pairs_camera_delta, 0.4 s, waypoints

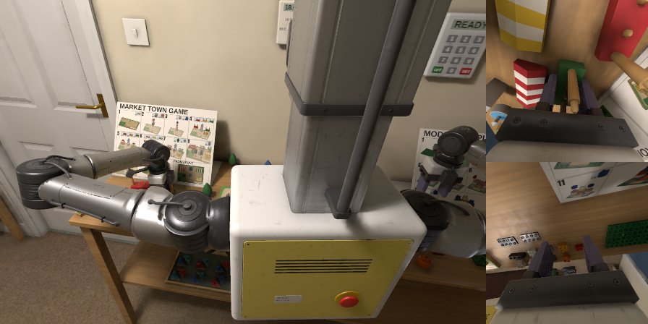R 588 85 828, -1 83 56, 99 11 -13, 51. L -297 111 994, -1 83 56, 5 -56 83, 34. Base. Camera 676, 1 -83 -56

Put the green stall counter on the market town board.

R: position x=+0 y=+0 z=+0 | L: position x=+4 y=-17 z=-13 rotation rx=+0.0 ry=+0.0 rz=+0.0 grip=-8
